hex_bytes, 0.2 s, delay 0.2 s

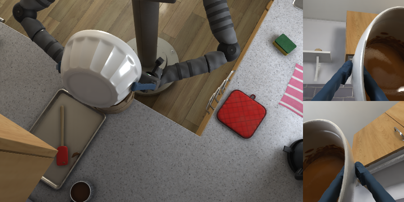R -313 885 370, 11 -94 -33, -99 -11 1, 5. L -66 888 299, -37 -83 -42, -86 14 50, 6. Camera 2120, 0 97 26, 100 0 0

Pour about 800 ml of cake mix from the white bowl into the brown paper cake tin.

8147F97F880182A7E0FFE81680A7F17E481C810FFC
